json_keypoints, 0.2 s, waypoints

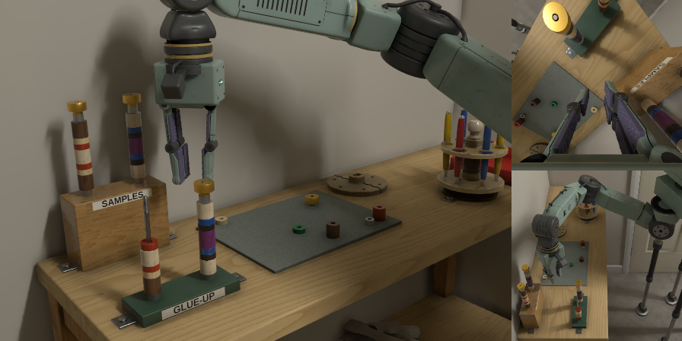R 747 55 134, 0 1 -100, 96 29 1, 25. Camera 314 702 374, 44 -85 -30, -89 -45 -2
{"arm": {"points": [746.2, 53.8, 253.7, 724.9, 48.1, 133.6, 768.4, 61.2, 133.9]}}

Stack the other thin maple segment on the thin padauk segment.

{"arm": {"points": [756.3, 6.3, 228.7, 734.5, 0.0, 108.8, 778.2, 12.3, 108.7]}}
